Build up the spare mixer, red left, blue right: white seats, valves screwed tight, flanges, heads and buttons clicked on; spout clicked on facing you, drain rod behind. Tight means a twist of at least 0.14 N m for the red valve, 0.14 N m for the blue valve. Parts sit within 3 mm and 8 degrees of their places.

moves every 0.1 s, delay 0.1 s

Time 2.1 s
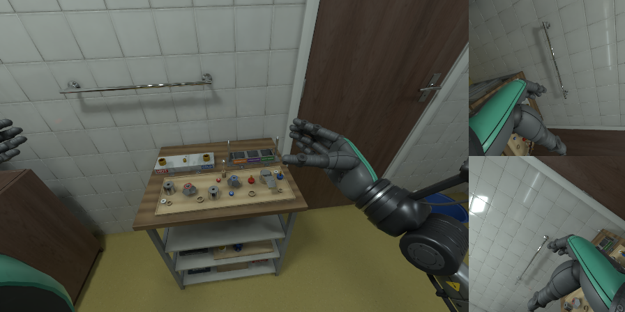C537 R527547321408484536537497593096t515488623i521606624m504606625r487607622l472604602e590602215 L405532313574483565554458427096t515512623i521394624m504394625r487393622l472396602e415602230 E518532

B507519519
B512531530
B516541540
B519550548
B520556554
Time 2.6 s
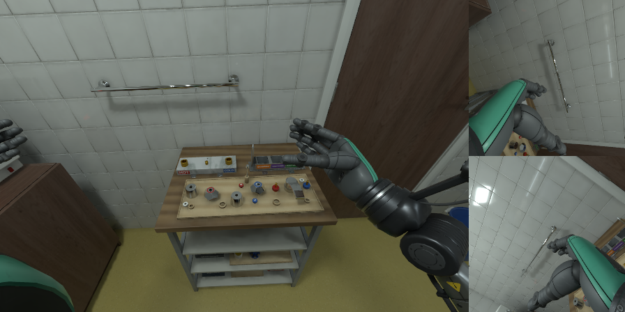C537 R527547321408484536537497593096t515488623i521606624m504606625r487607622l472604602e591602211 L405532313574483565555458427096t515512623i521394624m504394625r487393622l472396602e417602229 E518532

B521559557
R498499499 B521559559
B521558557
B520554553
B518547547
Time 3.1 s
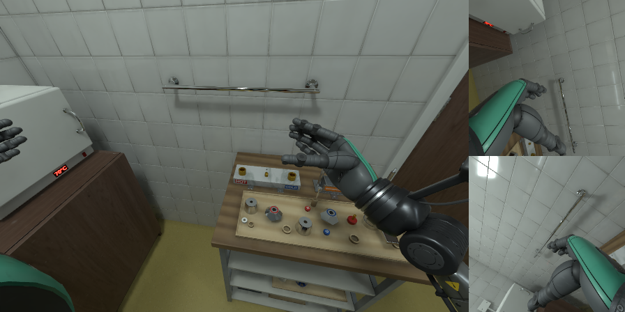C537 R527547320408484536537497593096t515488623i521606624m504606625r487607622l472604602e590602215 L405532313574483565554458427096t515512623i521394624m504394625r487393622l472396602e415602229 E518532

B514539539
B511529528
B507517517
hold
hold
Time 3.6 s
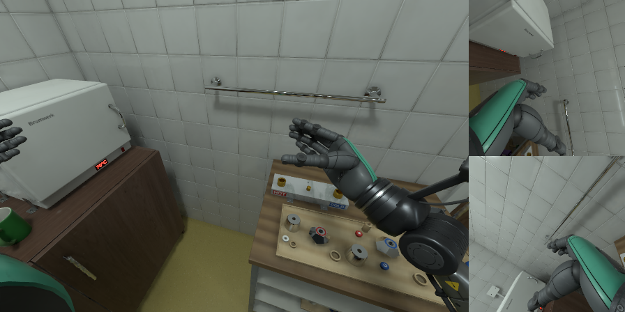C537 R527547320408485536537497593096t515488623i521606624m504606625r487607622l472604602e591602214 L405533313574483565554458427096t515512623i521394624m504394625r487393622l472396602e416602229 E518532

hold
hold
hold
hold
hold
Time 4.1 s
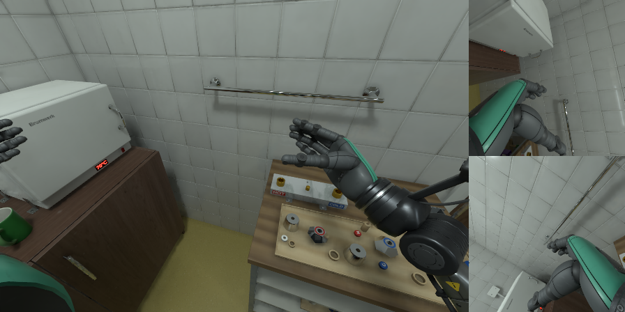C537 R527547321408484536537497593096t515488623i521606624m504606625r487607622l472604602e590602215 L405532313574483565554458427096t515512623i521394624m504394625r487393622l472396602e415602229 E518532

hold
hold
hold
E496501
E476504
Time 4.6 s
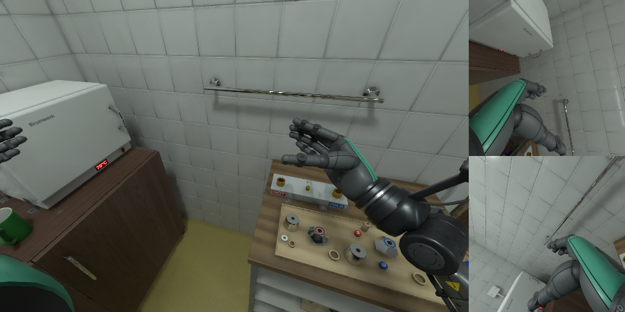C537 R527547321408484536537497593096t515488623i521606624m504606625r487607622l472604602e590602215 L404532313574483565555458427096t515512623i521394624m504394625r487393622l472396602e415602229 E518532

E446510
E415516
E396519
E396519
E417515
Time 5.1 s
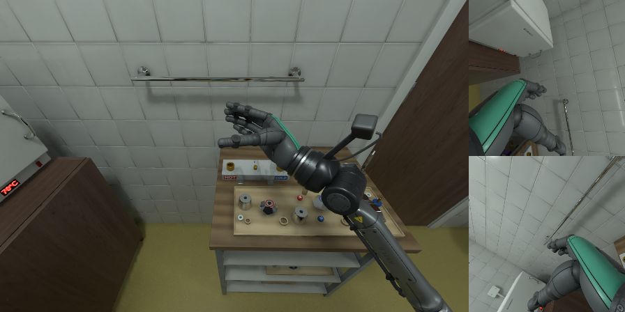C541 R492545324401484501502497600096t515488623i521606624m504606625r487607622l472604602e588600248 L381531274546483587577458451096t515512623i521394624m504394625r487393622l472396602e420601200 E497536

E450509
hold
hold
hold
hold
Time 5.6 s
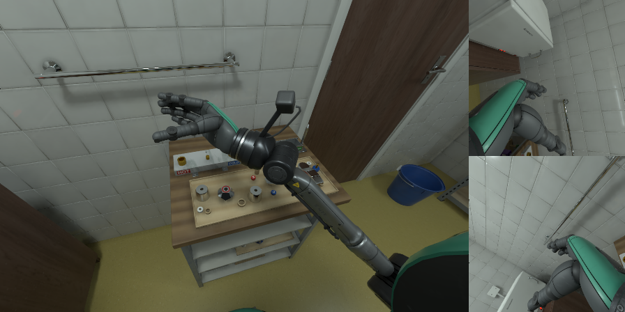C543 R471545320404484479479497598096t515488623i521606624m504606625r487607622l472604602e582599268 L374530246525483595586458470096t515512623i521394624m504394625r487393622l472396602e428600182 E484538

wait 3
R501499500499500501500
R502499501497499502500
R503498501495498504500
R505497502492497506500
R507496503489496507500
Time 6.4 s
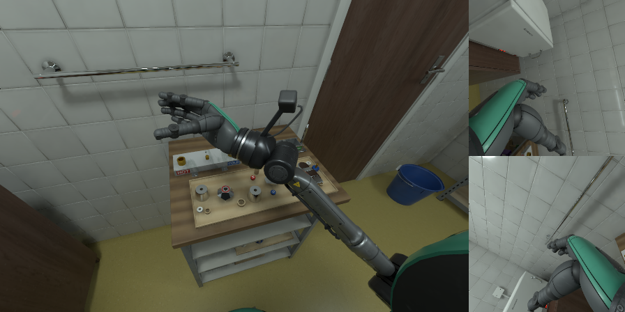C543 R472544321405477478476503597096t515488623i521606624m504606625r487607622l472604602e583599267 L374530246525483595586458470096t515512623i521394624m504394625r487393622l472396602e428600182 E484538

R510494505486496509500
R512493507484495512500e508497499
R514493509481494514500e511495500
R517492512479494515500e511495499
R520491515477494517500e510495497
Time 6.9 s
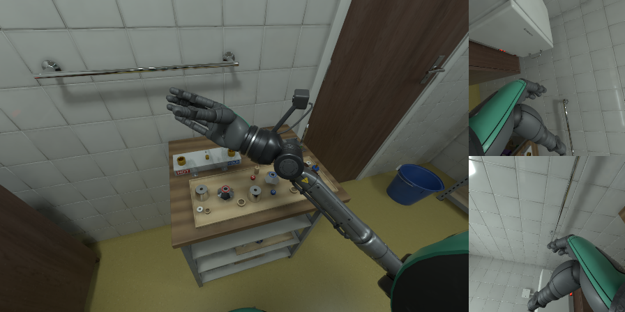C544 R480539325416449481464527589096t515488623i521606624m504606625r487607622l472604602e587597266 L374530246525483595586458470096t515512623i521394624m504394625r487393622l472396602e428600182 E484538

R524491518474494519500e511495497
R527492521472494520500e512494497
R530493525470495522500e512494497
R533494529469495524500e513493497
R536498532468495525500e513492497
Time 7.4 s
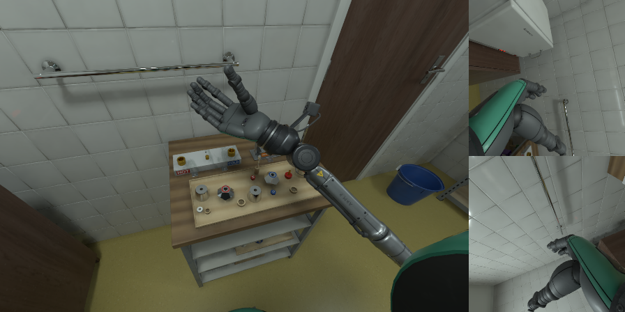C544 R496533339444418510440549563096t515488623i521606624m504606625r487607622l472604602e594594265 L374530246525483595586458470096t515512623i521394624m504394625r487393622l472396602e428600182 E484538

R539501535466496526500
R541505536465497528500
R542509537465497530500
R543514537464498531500e512492496
R543519535464499531500
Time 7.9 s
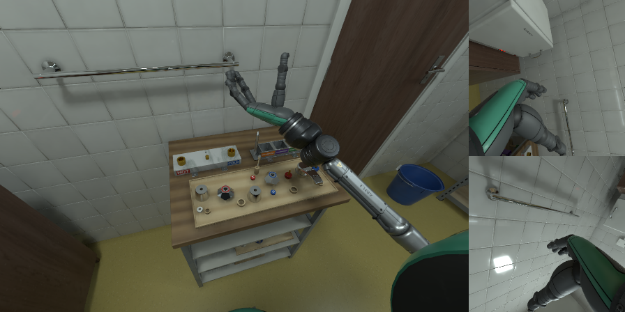C543 R520537361487424563412538528096t515488623i521606624m504606625r487607622l472604602e601589263 L374530246525483595586458470096t515512623i521394624m504394625r487393622l472396602e428600182 E484538

R542524533464500531500
R540527529464501532500e513488498
R537530525465502532500e511489497
R534532520466502532500e511489497
R531532515467503531500e511488498
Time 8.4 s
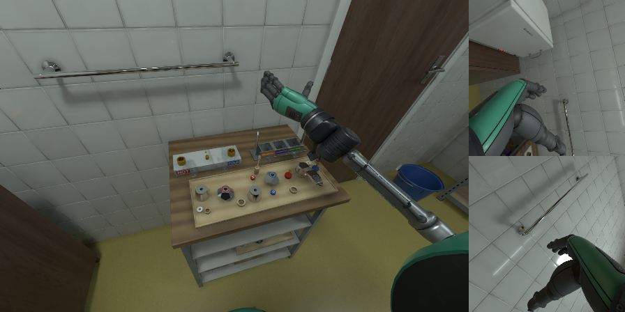C543 R541553376517475595402499517096t515488623i521606624m504606625r487607622l472604602e607584262 L374530246525483595586458470096t515512623i521394624m504394625r487393622l472396602e428600182 E484538

R526532510467504530500e510488499
R521531505468504529500
R517529501470505528500
R513526497471505527500
R510523494473505525500
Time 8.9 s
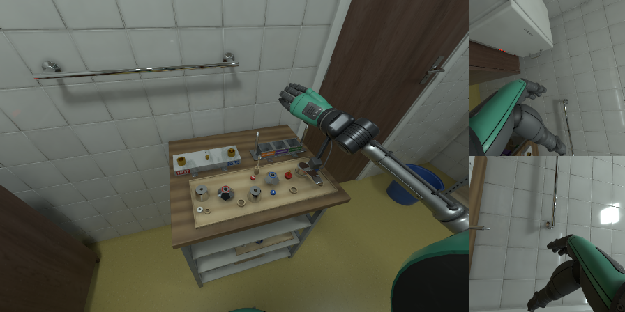C543 R554574379518549585418460540096t515488623i521606624m504606625r487607622l472604602e613576261 L374530246525483595586458470096t515512623i521394624m504394625r487393622l472396602e428600182 E484538

R507519492475505523500
R503516490476505521500
R501512489478504519500
R500509488480503517500e506490500
R499508488482503515500e506489501
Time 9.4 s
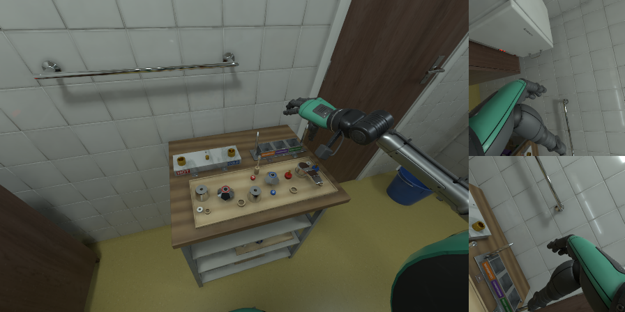C543 R555584372498583555440455566096t515488623i521606624m504606625r487607622l472604602e616571261 L374530246525483595586458470096t515512623i521394624m504394625r487393622l472396602e428600182 E484538

R498505490484503513500e505491501
R498503491487503511500e503494501
R498501492489502509500e502495500
R498501493492501507500e502496500
R499500496494501504500
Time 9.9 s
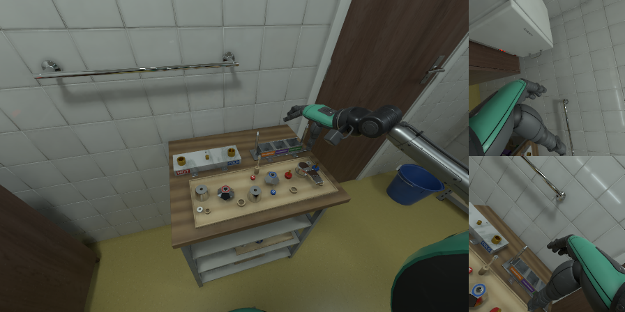C543 R554586366482592535451461578096t515488623i521606624m504606625r487607622l472604602e618567261 L374530246525483595586458470096t515512623i521394624m504394625r487393622l472396602e428600182 E484538

R499501498
R499499500499500501500
hold
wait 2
Ri499500500m500493500r500499500
Ri497500500m500467494r500480501l501492504
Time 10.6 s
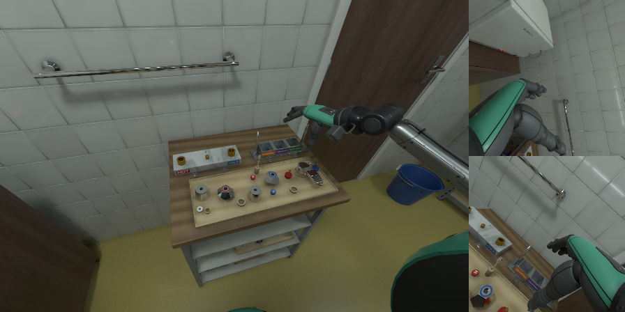C544 R553586366481593532452463580096t515488623i521606624m504606625r487607622l472604602e618567261 L374530246525483595586458470096t515512623i521394624m504394625r487393622l472396602e428600182 E484538

Ri495500500m501445473r501448487l503463506
Rm502450457r502438457l507439486
Ri497500500m502474462r502460448l506448460
Rm501493479r502488462l504475456
Rm500498493r501499488l500497475
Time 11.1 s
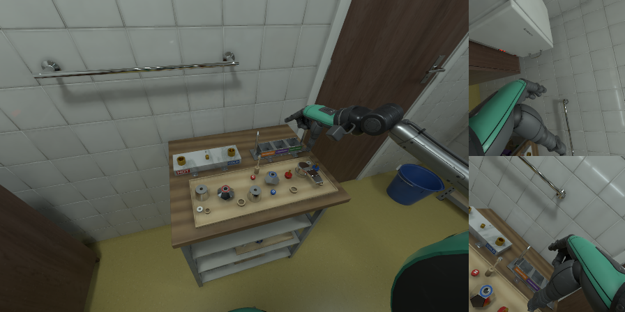C544 R553586366481593532452463580072t515488623i516604624m506545585r489540582l478542588e618567261 L374530246525483595586458470096t515512623i521394624m504394625r487393622l472396602e428600182 E484538

Rm500499495r500500498l500500492
Rt500502501i500493502m500500496r500500497l500501495
Rt500508501i500488501
Rt500512501i500492501
Rt500513501i500496500
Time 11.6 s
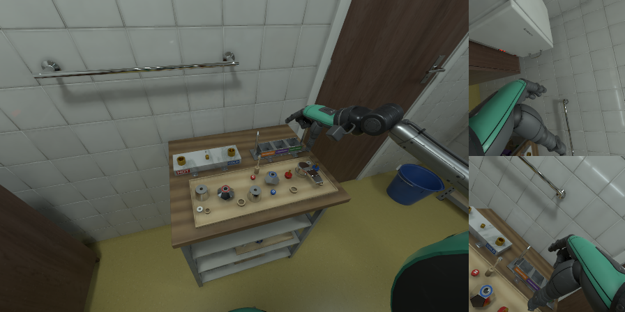C544 R553586366481593532452463580063t515492624i515595626m506544574r490540566l478539560e618567261 L374530246525483595586458470096t515512623i521394624m504394625r487393622l472396602e428600182 E484538

Rt500505501
Rt500507501i500486501m500500498r500500499l501500499
Rt500493498i500498500m501500500r499500500l501500500
Rt500498499i500500499m500500501r500500501
Ri500504499m500500501r500500501
